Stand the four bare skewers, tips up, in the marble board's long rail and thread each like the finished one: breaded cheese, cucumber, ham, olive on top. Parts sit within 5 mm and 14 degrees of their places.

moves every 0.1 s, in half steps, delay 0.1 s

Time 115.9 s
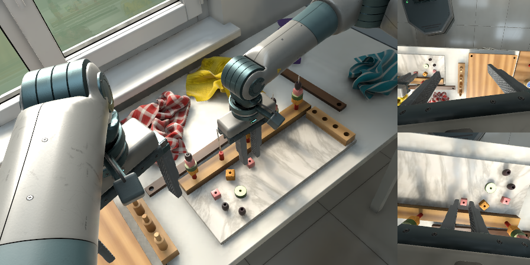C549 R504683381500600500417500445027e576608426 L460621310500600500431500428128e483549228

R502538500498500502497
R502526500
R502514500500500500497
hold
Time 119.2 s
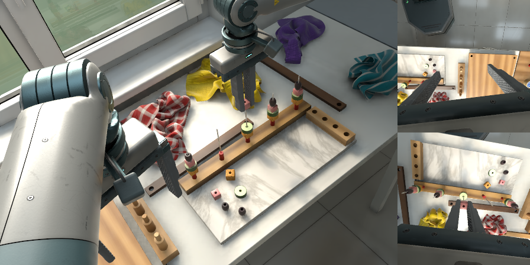C549 R504653397500600500419500442018e583594428 L460621310500600500431500428128e483549228

R504568499
R504572501
R502562498
R502546500
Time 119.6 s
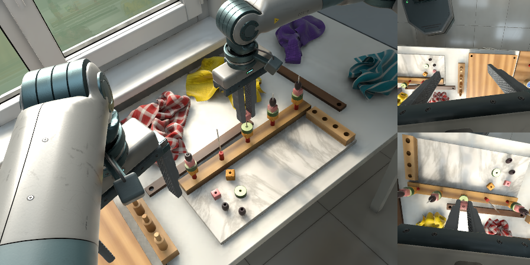C549 R504665397500600500419500442018e583601430 L460621310500600500431500428128e483549228

R502524500
R504510501500500500512
R504502501
hold
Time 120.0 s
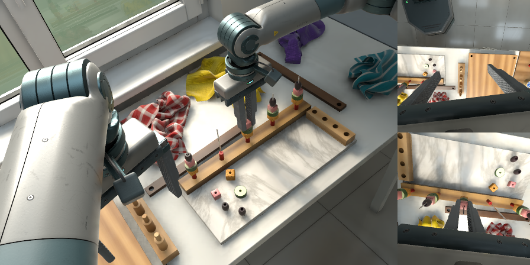C549 R504669397500600500419500442020e583603430 L460621310500600500431500428128e483549228

hold
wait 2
R507494491
R515490478
R522488455
